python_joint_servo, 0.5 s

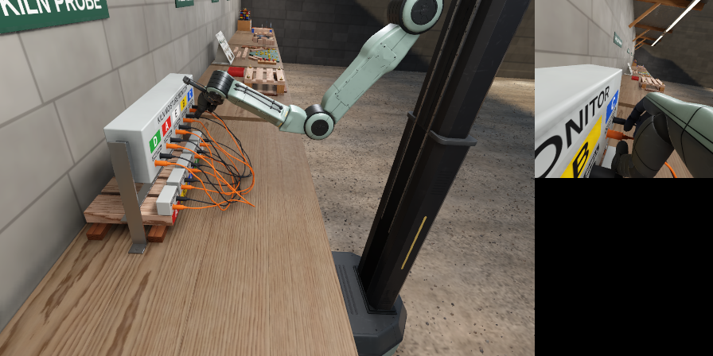R joints -1 27 88 -51 -88 94, 737 -161 215, 47 -24 -85, -11 -97 21, 11, tips 23 35 129, 23 78 130, 8 52 85, -13 49 78. Torso joints 749. Base. Camera 492 939 622, -3 -85 -53, -100 0 6
arm.servo_j([-0.023, 0.472, 1.528, -0.896, -1.537, 1.644])
arm.gripper.move(0.011)
arm.move_thumb(0.023, 0.035, 0.129)
arm.move_index(0.023, 0.078, 0.130)
arm.move_middle(0.008, 0.052, 0.085)
arm.move_ring(-0.013, 0.049, 0.078)
torso.move(0.749)
base.move(0.000, 0.000, 0.000)

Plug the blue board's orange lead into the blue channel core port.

arm.servo_j([-0.030, 0.417, 1.664, -0.898, -1.594, 1.581])
arm.gripper.move(0.009)
arm.move_thumb(0.022, 0.036, 0.129)
arm.move_index(0.023, 0.077, 0.130)
arm.move_middle(0.008, 0.052, 0.090)
arm.move_ring(-0.013, 0.049, 0.079)
base.move(0.000, 0.000, -0.001)
